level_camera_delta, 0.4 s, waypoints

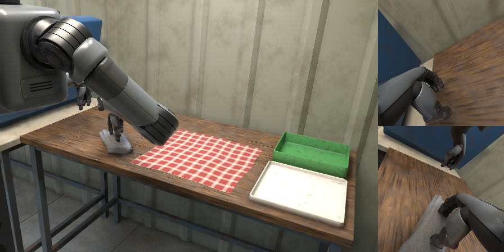R -261 548 1239, 0 100 0, -41 1 91, 54, tips 17 11 124, 27 82 124, 6 82 124, -16 83 121. L -437 495 1422, -1 100 -2, -8 -2 -100, 46, tips 17 -15 123, 26 -78 124, 6 -78 124, -15 -78 121. Base. Camera 587, 2 37 93, 100 -6 0

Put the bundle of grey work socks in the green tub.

R498519500500497501500t500500500i500500500m500501500r500500500 L500500500500500500501t500500500i500500500m500500500r500500500 B500500500
